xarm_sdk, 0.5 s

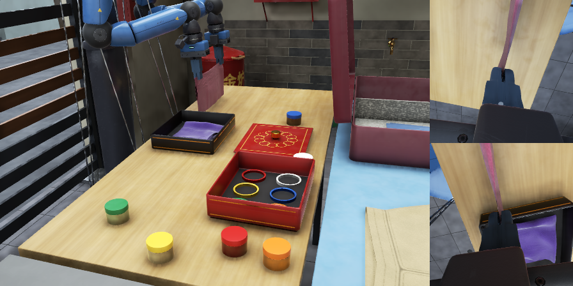R 290 -46 164, 8 0 -100, 100 0 8, 2. L 290 205 164, 8 0 -100, -100 0 -8, 2. Base. Camera 846 -1422 526, -31 86 -39, 94 33 -4
right.set_servo_cartesian([290.2, -46.5, 163.6, 175.4, -0.1, 90.3])
right.set_gripper_position(20)
left.set_servo_cartesian([290.0, 204.9, 163.7, -175.2, -0.2, -90.1])
left.set_gripper_position(18)
base.move(0.0, 0.0, 0.0)

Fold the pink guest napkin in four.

right.set_servo_cartesian([299.6, -47.2, 159.9, 180.1, 0.0, 89.9])
right.set_gripper_position(47)
left.set_servo_cartesian([299.3, 204.2, 158.9, -179.7, 0.0, -90.1])
left.set_gripper_position(0)
base.move(0.0, 0.1, 0.0)
